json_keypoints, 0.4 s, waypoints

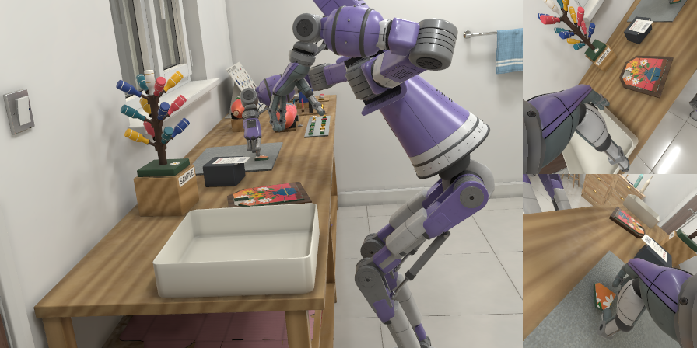R 553 -245 27, 2 -9 -100, -25 96 -9, 30, tips 16 16 107, 16 78 108, 6 43 74, -10 40 66. L 231 413 285, -27 18 -94, -94 16 30, 96, tips 15 12 123, 21 -106 124, 4 -106 125, -12 -107 122. Base. Camera -87 1833 560, 28 -92 -27, -96 -26 -11
{"right": {"points": [550.8, -234.6, 146.1, 559.7, -269.5, 29.0, 547.1, -221.3, 24.3], "thumb": [15.9, 15.8, 107.2], "index": [16.0, 78.1, 108.0], "middle": [6.5, 43.5, 74.4], "ring": [-9.8, 40.2, 66.0]}, "left": {"points": [264.0, 390.5, 398.3, 176.9, 422.1, 302.4, 285.9, 403.0, 267.4], "thumb": [15.1, 12.0, 123.1], "index": [21.1, -105.7, 124.2], "middle": [4.0, -106.2, 125.3], "ring": [-12.5, -106.9, 121.5]}, "base": [0.0, 0.0, 0.000]}

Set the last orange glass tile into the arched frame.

{"right": {"points": [544.1, -234.8, 128.8, 553.4, -269.7, 11.6, 540.1, -221.4, 7.0], "thumb": [15.6, 16.1, 107.2], "index": [16.0, 78.2, 108.0], "middle": [6.5, 43.5, 74.2], "ring": [-9.8, 40.2, 66.1]}, "left": {"points": [264.2, 390.2, 398.4, 177.2, 421.8, 302.5, 286.1, 402.7, 267.5]}, "base": [0.1, 0.0, 0.000]}
